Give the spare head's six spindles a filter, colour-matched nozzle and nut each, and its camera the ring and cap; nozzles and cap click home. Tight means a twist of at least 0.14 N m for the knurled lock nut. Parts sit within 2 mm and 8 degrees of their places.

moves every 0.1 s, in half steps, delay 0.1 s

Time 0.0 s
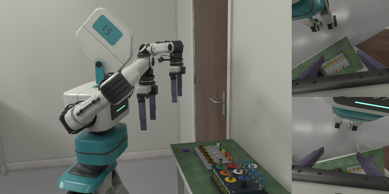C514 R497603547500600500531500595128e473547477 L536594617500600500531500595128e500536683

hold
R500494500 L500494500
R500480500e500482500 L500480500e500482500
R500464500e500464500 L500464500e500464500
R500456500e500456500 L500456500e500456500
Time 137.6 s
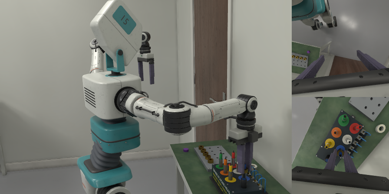C514 R586640504500600500592500540026e520573468 L498582683500600500455500589128e426525704

R502500502500610500500
R502500502502610500500
R502500502502610500500
R504500502500610500500
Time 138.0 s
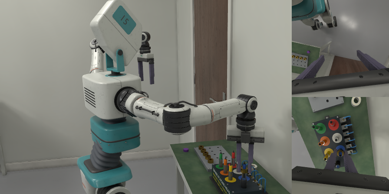C514 R586640504500600500591500459026e520573468 L498582683500600500455500589128e426525704

R504500502500610500500
R504500502500610498500
R504500502500610498500
R504500502500610498500
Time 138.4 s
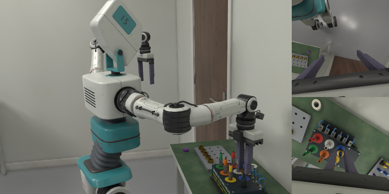C514 R586641504500600500532500405026e520573468 L498582683500600500455500589128e426525704

R504500502500612498500
R504500500500612500500
R504500500500610500500
R504500500500610498500
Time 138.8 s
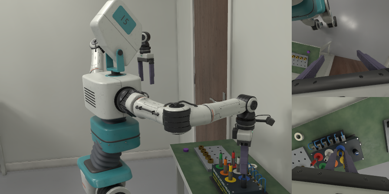C514 R586641504499600501452500412026e520573468 L498582683500600500455500589128e426525704

R504500500498610498500
R504500500498610500500
R504500498500610500500
R504500498500610500500
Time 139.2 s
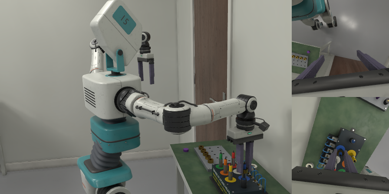C514 R586641504500600500403500476026e520573468 L498582683500600500455500589128e426525704

R502500498500610500500
R502500498500610500500
R502500498500604500510e502510500 Le500498500
R502500498500566500509
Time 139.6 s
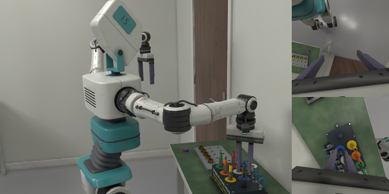C514 R586641504500600500416500554026e520572468 L498582683500600500455500589128e426525704

hold
hold
R498500500500492502500
R498500502500456500500
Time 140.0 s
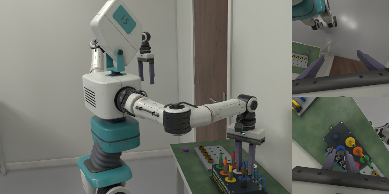C514 R587641504500600500428500569035e520574468 L498582683500600500455500589128e426525704

R500500502500416500500
R500500500500398500500
R500500500500394500500
R500500500500394500500
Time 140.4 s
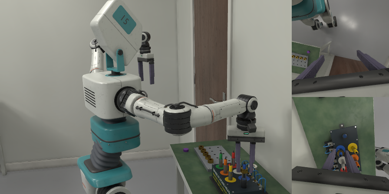C514 R587641504500600500401500515035e520574469 L498582683500600500455500589128e426525704

R500500500500394500500
R500500500500394498500
R500500500500394498500
R500500500500394500500
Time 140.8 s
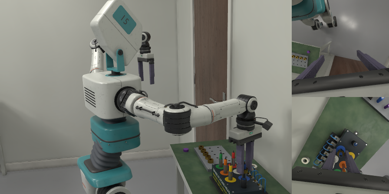C514 R586641504500600500420500440035e520574468 L498582683500600500455500589128e426525704

R500500500500394500500
R500500500500394500500
R500500500500394500500
R500500500500394500500
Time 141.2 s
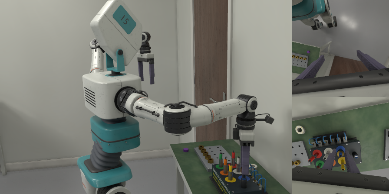C514 R586641504500600500487500401035e520573468 L498582683500600500455500589128e426525704

R500500500500394500500
R500500500500394500500
R500500500500394500500
R500500500500394500500
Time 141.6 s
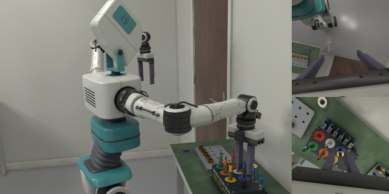C514 R587641504500600500562500422035e520573469 L498582683500600500455500589128e426525704

R500500500500394500500
R500500500500394500500
R500500500500394500500
R500500500500394500500
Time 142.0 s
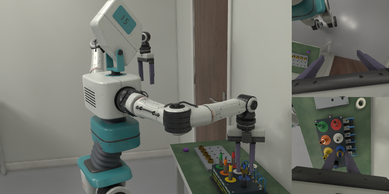C514 R586641504500600500599500489035e520573469 L498582683500600500455500589128e426525704

R500500500500394500500
R500500500500394500500
R500500498500394500500
R500500498500394500500
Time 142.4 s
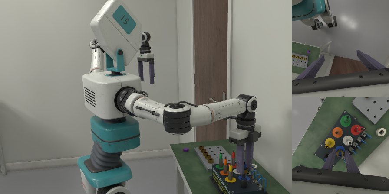C514 R587641504500600500577500564035e520573468 L498582683500600500455500589128e426525704

R500500500500402500500
R500500502500438500500
hold
R500500500
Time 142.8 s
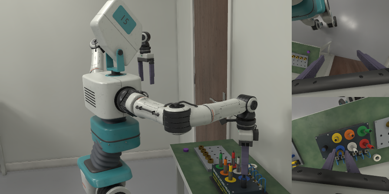C514 R587641504500600500530500595035e520573468 L498582683500600500455500589128e426525704

R500500500500500500482
hold
hold
hold
hold
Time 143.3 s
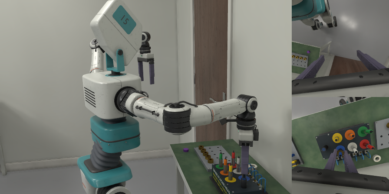C514 R586641504500600500530500595026e520573468 L498582683500600500455500589128e426525704

hold
R500500500500544500500
R500500500500588500500
R500500502500606500500
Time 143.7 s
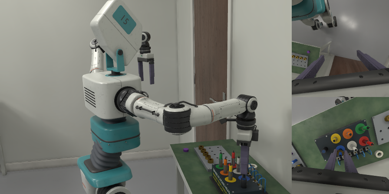C514 R586641504500600500550500586026e520573468 L498582683500600500455500589128e426525704

R502500502500606500500
R502500502500606500500
R502500502500602500500
R502500502500576500500
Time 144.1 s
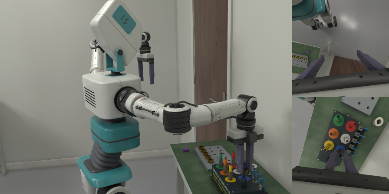C514 R586641504500600500597500525026e520573468 L498582683500600500455500589128e426525704

R502500502500550500500
R502500502500538500500
R502500502502536500500
R502500502502536500500
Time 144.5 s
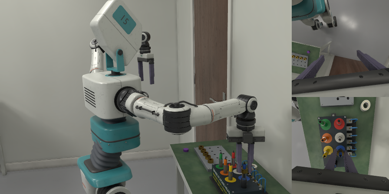C514 R586641504500600500599500487026e520573468 L498582683500600500455500589128e426525704

R500500500500496500500
hold
hold
hold
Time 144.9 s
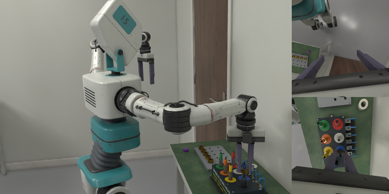C514 R586641504500600500599500485026e520573468 L498582683500600500455500589128e426525704

hold
R500500500500530500500
R500500500500560500500
R500500498500574500500
R500500498500576500500
